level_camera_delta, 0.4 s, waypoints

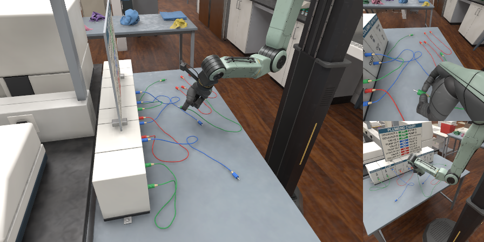R 14 580 892, -50 85 -17, 26 33 91, 0, tips 22 42 129, 25 66 131, 8 53 76, -13 51 67. Base. Camera 680, 0 58 81, 100 0 0

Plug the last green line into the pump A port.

R473481361491471499500t501509496i502490494m500500500r500500500 B500500500
